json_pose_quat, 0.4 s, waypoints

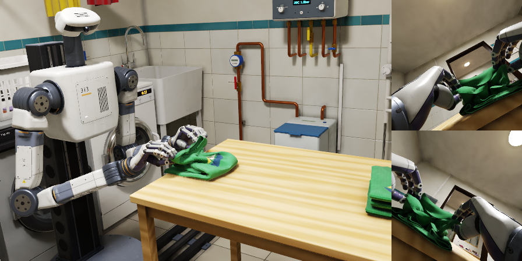R 535 -64 856, 93 29 -21, 20 6 98, 8, tips 15 36 123, 21 59 126, 3 59 125, -13 62 123, -30 65 111. L 535 76 856, 93 -28 -21, -20 6 -98, 9, tips 15 -35 122, 21 -59 126, 4 -59 125, -13 -60 122, -30 -64 110. Base. Camera 1324 -1048 1314, -55 78 -28, 83 56 -7
{"right": {"position": [0.535, -0.064, 0.856], "rotation": [0.374, 0.460, 0.627, 0.506], "gripper": 0.008, "thumb": [0.015, 0.036, 0.123], "index": [0.021, 0.059, 0.126], "middle": [0.003, 0.059, 0.125], "ring": [-0.013, 0.062, 0.123], "little": [-0.030, 0.065, 0.111]}, "left": {"position": [0.535, 0.076, 0.856], "rotation": [0.374, -0.463, 0.626, -0.503], "gripper": 0.009, "thumb": [0.015, -0.035, 0.122], "index": [0.021, -0.059, 0.126], "middle": [0.004, -0.059, 0.125], "ring": [-0.013, -0.060, 0.122], "little": [-0.030, -0.064, 0.110]}, "base": [0.000, 0.000, 0.000]}

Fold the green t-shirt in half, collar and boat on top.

{"right": {"position": [0.531, -0.064, 0.866], "rotation": [0.378, 0.461, 0.624, 0.506], "gripper": 0.039, "thumb": [0.015, 0.020, 0.124], "index": [0.021, 0.074, 0.125], "middle": [0.004, 0.074, 0.125], "ring": [-0.012, 0.073, 0.122], "little": [-0.027, 0.076, 0.110]}, "left": {"position": [0.531, 0.076, 0.866], "rotation": [0.376, -0.461, 0.624, -0.506], "gripper": 0.039, "thumb": [0.015, -0.020, 0.124], "index": [0.021, -0.073, 0.125], "middle": [0.004, -0.074, 0.125], "ring": [-0.012, -0.074, 0.122], "little": [-0.028, -0.076, 0.109]}}
